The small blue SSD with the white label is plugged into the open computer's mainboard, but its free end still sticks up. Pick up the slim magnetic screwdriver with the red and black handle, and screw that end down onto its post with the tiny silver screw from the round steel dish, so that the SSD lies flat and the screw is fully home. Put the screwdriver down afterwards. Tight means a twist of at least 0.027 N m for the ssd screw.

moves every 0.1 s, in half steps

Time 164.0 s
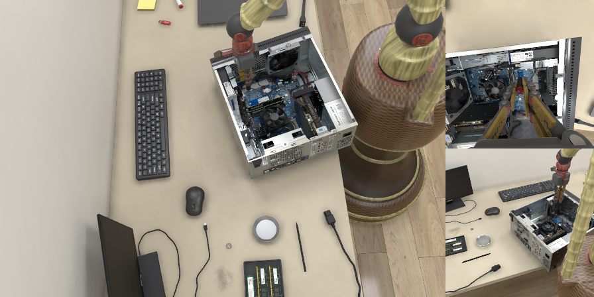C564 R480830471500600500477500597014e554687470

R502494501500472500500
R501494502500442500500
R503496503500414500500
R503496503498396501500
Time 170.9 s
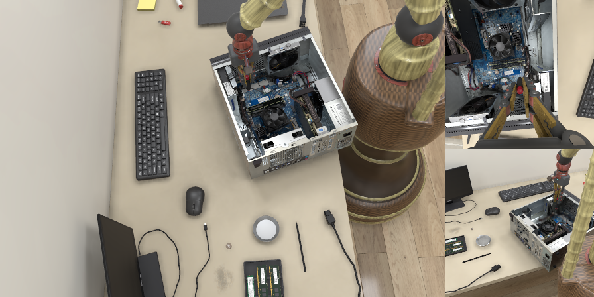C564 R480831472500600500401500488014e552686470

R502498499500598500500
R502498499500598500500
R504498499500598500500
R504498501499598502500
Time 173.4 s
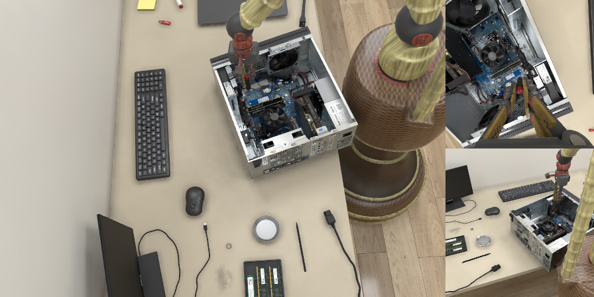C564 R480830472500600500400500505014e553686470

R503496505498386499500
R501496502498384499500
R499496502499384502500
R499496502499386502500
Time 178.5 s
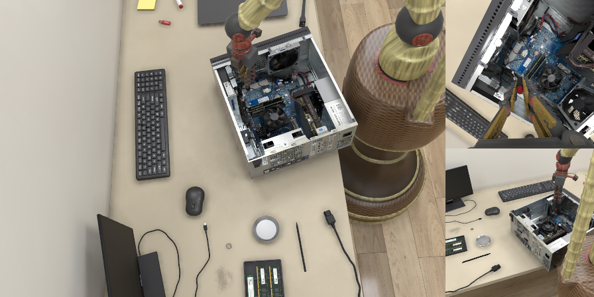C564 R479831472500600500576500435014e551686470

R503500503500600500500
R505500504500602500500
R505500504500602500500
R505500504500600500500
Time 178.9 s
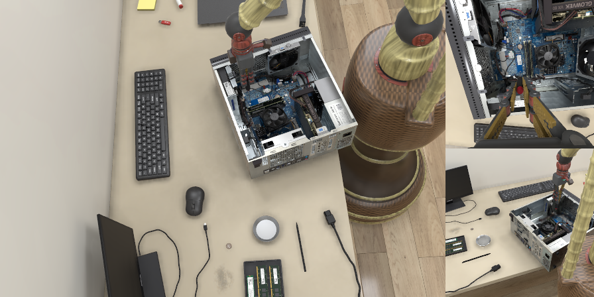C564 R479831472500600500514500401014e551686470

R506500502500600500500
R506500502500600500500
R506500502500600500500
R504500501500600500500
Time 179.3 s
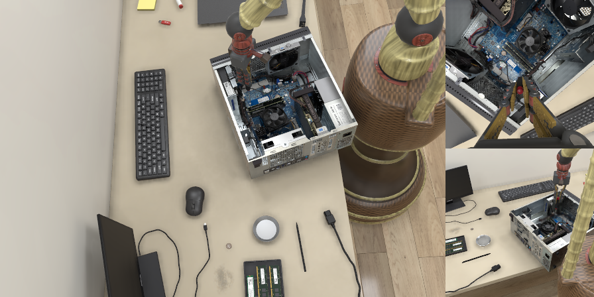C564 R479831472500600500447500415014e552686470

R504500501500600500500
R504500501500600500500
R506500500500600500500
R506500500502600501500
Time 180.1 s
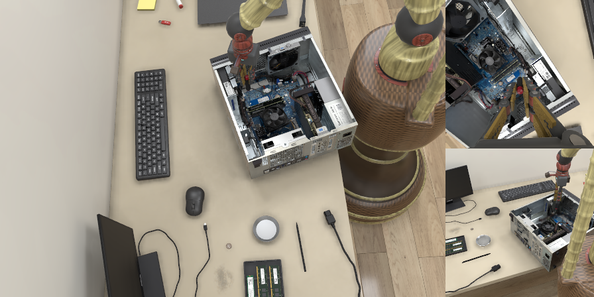C564 R480831472500600500408500539014e552686470

R504500499500600500500
R504500499500600500500
R504500501500598500500
R504500501502586501500
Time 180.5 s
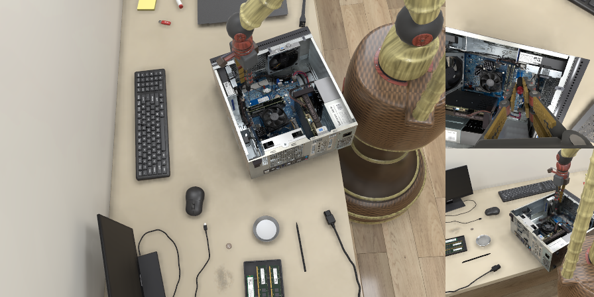C564 R480831471500600500454500589014e552686470

R504500501502570501500
R504500501500542500500
hold
hold
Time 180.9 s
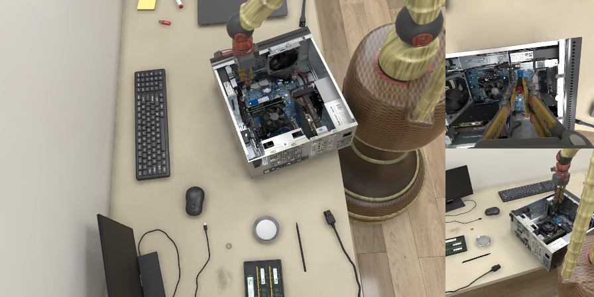C564 R479831471500600500477500597014e552686470

hold
R504496501
R504494501
R504492501
R504492501500496500500
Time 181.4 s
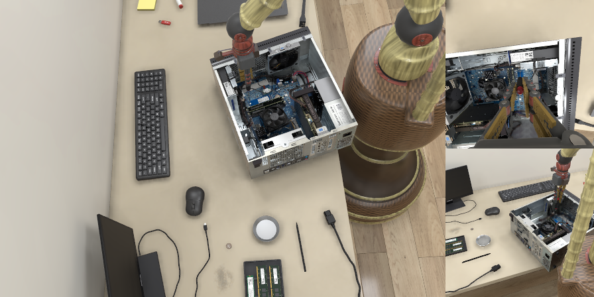C564 R480831471500600500477500597014e552685470

R504492501500470500500
R503494503500440500500
R503496503500412500500
R503498503498394499500
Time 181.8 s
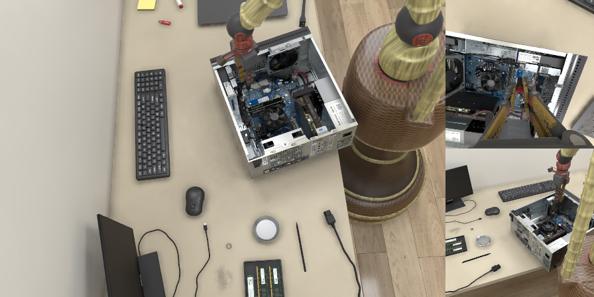C564 R480830471500600500443500582014e553685470

R503498503498386499500
R503498505500384500500
R503496505500384500500
R503496503498384499500
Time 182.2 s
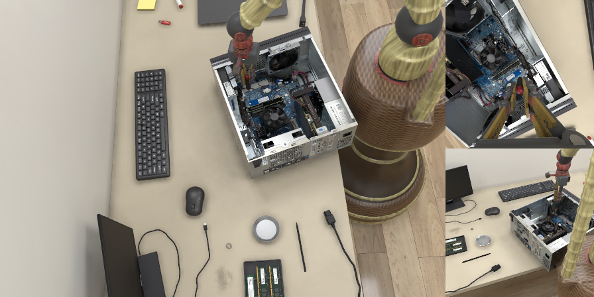C564 R480830472500600500401500514014e552685470

R501496502498384499500
R501498502499384502500
R501498502499384502500
R501496502500384500500
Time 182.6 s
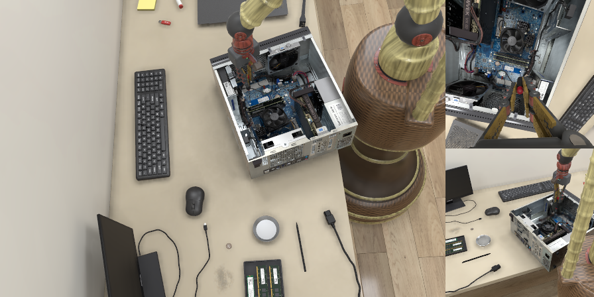C564 R480830472500600500423500436014e552685470

R499496502500384500500
R499496502498382499500
R499498502498382499500
R499496502500384500500
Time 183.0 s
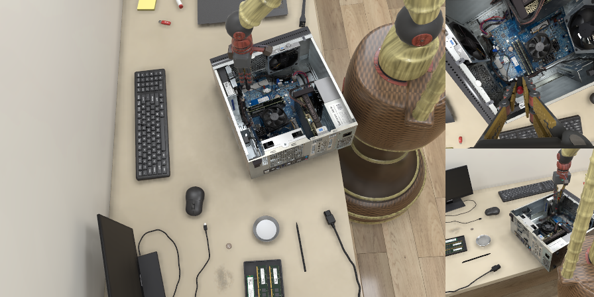C564 R479830472500600500496500400014e552685470

R500496500500384500500
R501496498500384500500
R502498499500384500500
R502498501499384502500
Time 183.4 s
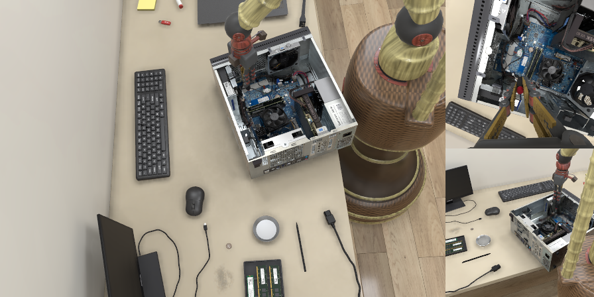C564 R479830472501600501571500429014e551686470

R502496501498384501500
R502496501498384499500
R502496499500384500500
R502498499500382500500
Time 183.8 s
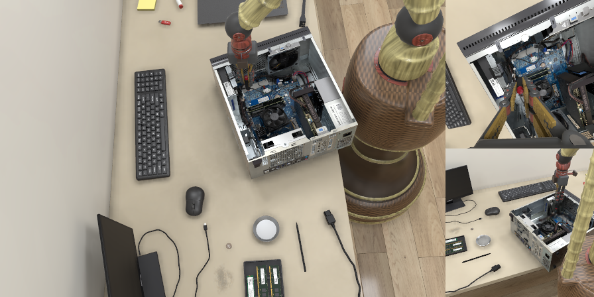C564 R479830472500600500600500505014e551686470

R504496499500382500500
R506496502498384499500
R504496501498386501500
R504496501498394501500
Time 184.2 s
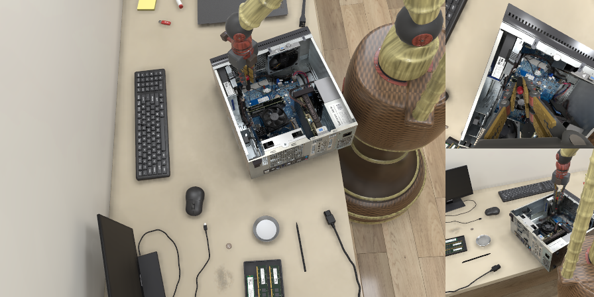C564 R479830471500600500564500577014e552685470

R504496501500424500500
R504496501500458500500
R504498501500482500500
hold
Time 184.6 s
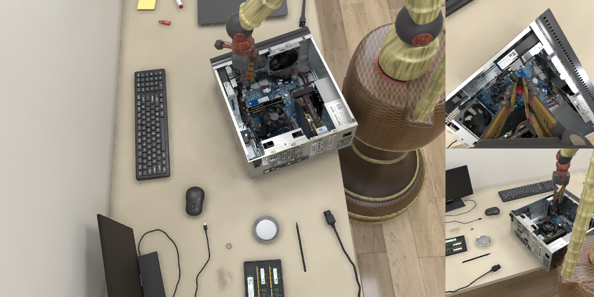C564 R479830471500600500531500595014e552685470

hold
R502496501
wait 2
R502498501
hold
R502500501
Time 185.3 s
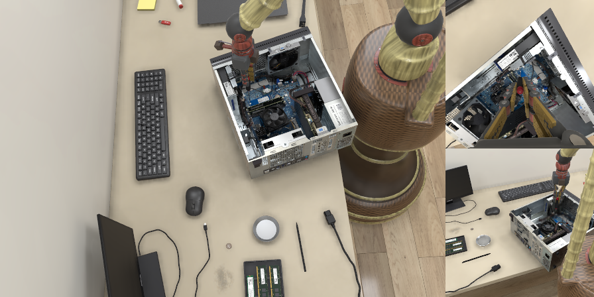C564 R479831471500600500530500595014e552685470

R502502501
R502502501
R501502502
hold
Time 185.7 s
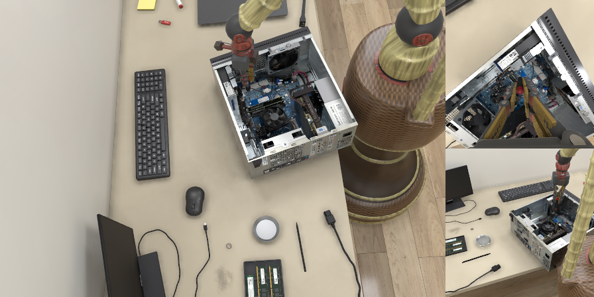C564 R479831471500600500530500595014e551686469

hold
R504502501
hold
hold
R504502501500518500500
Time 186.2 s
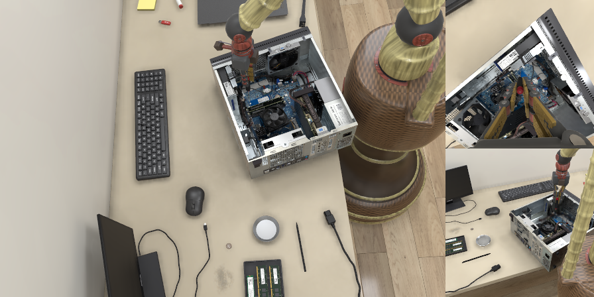C564 R479831471500600500530500595014e551686469

R504502501500536500500
R503502503500554500500
R503502503500566500500
R503502503500572500500
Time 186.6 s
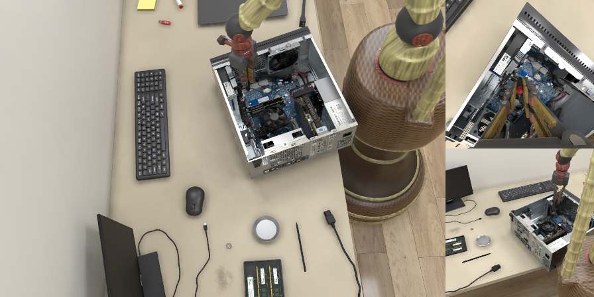C564 R479831471500600500561500579014e551686470

R503502503500572500500
R503502503500572500500
R503502503500572500500
R503502503500572500500
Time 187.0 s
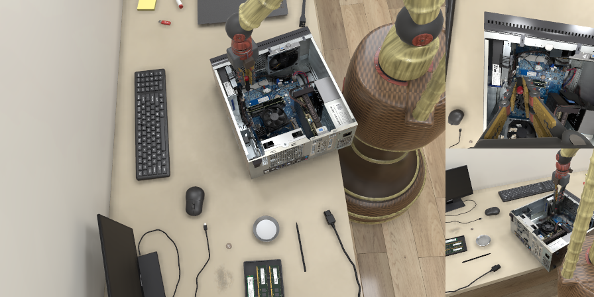C564 R479831471500600500592500540014e551686470

R503502503500572500500
R503502503500572500500
R503502503501572498500
R503502503501572498500
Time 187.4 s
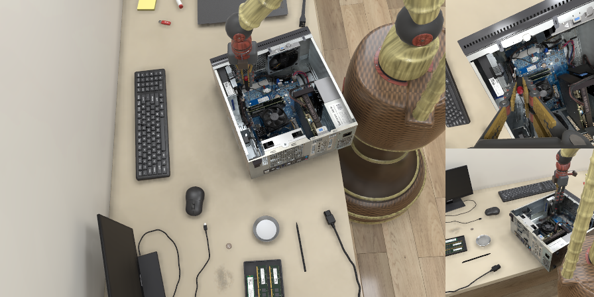C564 R479831472500600500600500490014e551686470

R504502501500574500500
R506502502500574500500
R505502504500572500500
R505502504500572500500
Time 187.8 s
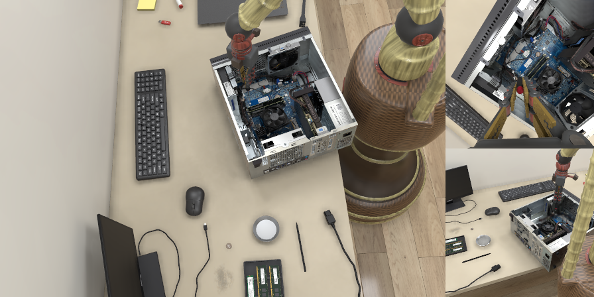C564 R479831472500600500582500443014e551686470

R505502504500572500500
R505502504500572500500
R505502504500572500500
R506502502500572500500
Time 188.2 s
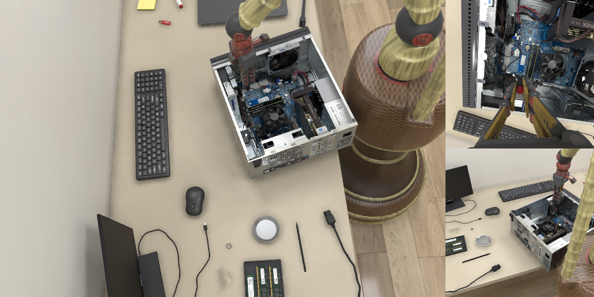C564 R479831472500600500544500410014e551686470

R506502502500570500500
R506502502500560500500
R506502502500546500500
R504502501499528498500
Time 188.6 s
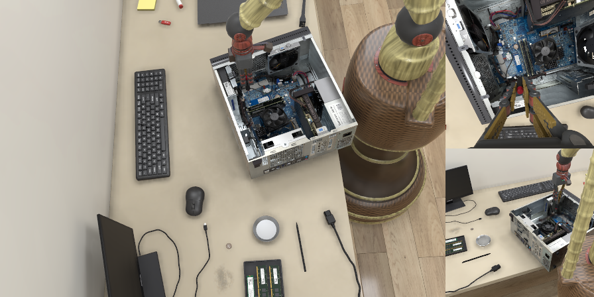C564 R479831472499600500503500400014e551686470

hold
R503502503500502500500
hold
hold
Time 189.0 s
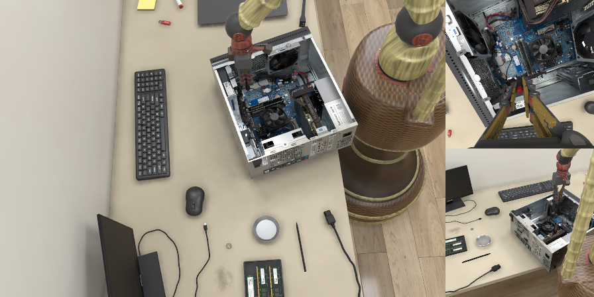C564 R479831472500600500499500400014e551686470

hold
R504502501500514500500
R504504501500530500500
R506504502500542500500
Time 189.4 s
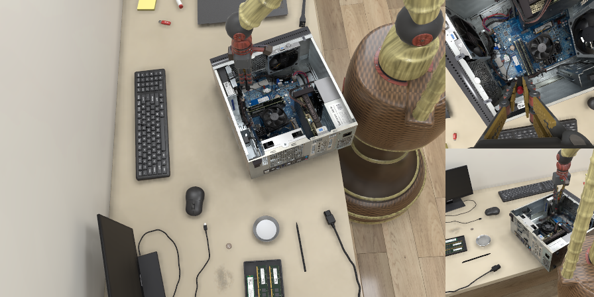C564 R479831472500600500489500401014e551686470

R506504502500550500500
R506506502500558500500
R506506502500562500500
R506506502500566500500
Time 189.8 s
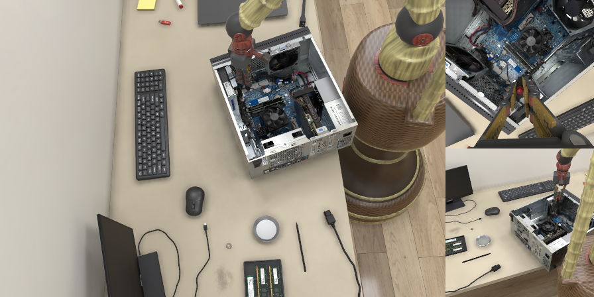C564 R479831472500600500452500412014e551686470

R506506502500568500500
R506506500500570500500
R506506500500570500500
R506506500500568500500
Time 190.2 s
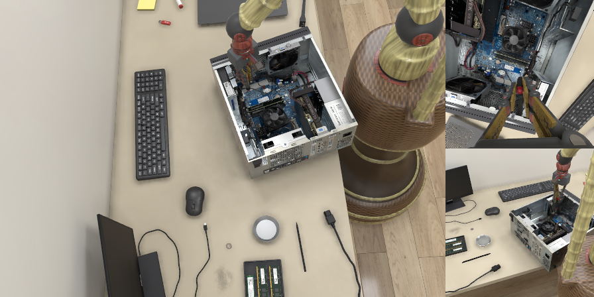C564 R479831472500600501417501445014e551686470

R506506500498568501500
R506506500498570501500
R506506502500570500500
R504506501500568500500
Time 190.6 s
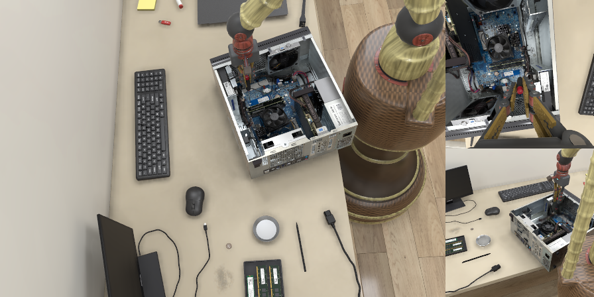C564 R480831472500600500401500490014e551686470

R504506501500568500500
R504506501500570500500
R504506501500570500500
R504506499500570500500
